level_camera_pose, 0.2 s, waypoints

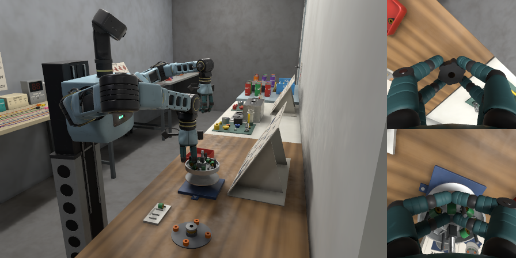R -20 419 935, 0 100 0, -8 0 100, 0, tips 19 -6 109, 19 7 108, -19 10 110, -19 -10 110. L 57 334 1420, 0 100 0, -34 0 94, 18, tips 18 15 129, 19 -20 131, -19 -15 129, -19 20 131. Base. Camera 517, 0 30 96, 100 0 0
R495605484500600500492500600000t500500500i500500500m500500500r500500500 L514583605500600500466500594018t500500500i500500500m500500500r500500500 B500500500

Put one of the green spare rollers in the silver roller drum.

R495606484500600500493500600000t500501499i500498498m500495497r500505497 L514583605500600500466500594002t500499500i499507498m500501500r500491497
